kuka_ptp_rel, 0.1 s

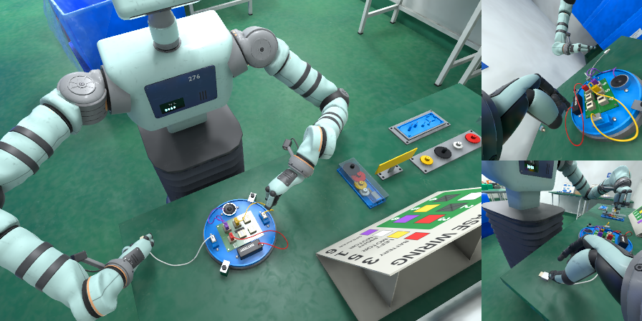R joints 83 70 -95 92 -64 98 83, 370 -247 68, -66 -9 -75, -17 98 4, 14, tips 12 21 104, 13 58 105, 5 37 62. L joints 35 48 -23 122 -119 64 142, 450 86 112, 14 -38 -92, -31 86 -40, 0, tips 18 -37 67, 15 -38 104, 5 -37 63. Torso joints 190. Base. Camera 774 -98 771, -59 22 -78, 42 91 -6

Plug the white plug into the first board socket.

R: PTP_REL {A1 -1.02, A2 -0.78, A3 -0.32, A4 -1.11, A5 0.02, A6 -0.27, A7 -0.32}
R: GRIP(14.5)
